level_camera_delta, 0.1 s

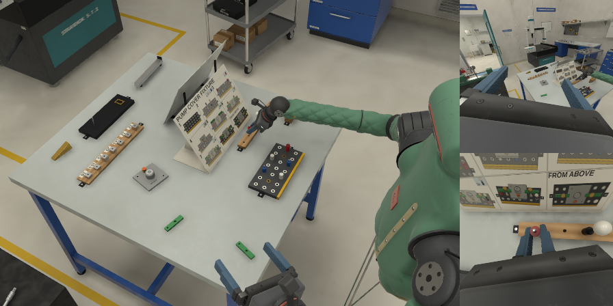R 54 1415 1436, -59 79 16, 25 0 97, 16. L 9 798 443, -53 7 85, 82 30 49, 110. Base. Camera 1491, -2 74 67, 100 3 0

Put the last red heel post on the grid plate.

R508489453500491500484 L500500500500500500500 B500500500
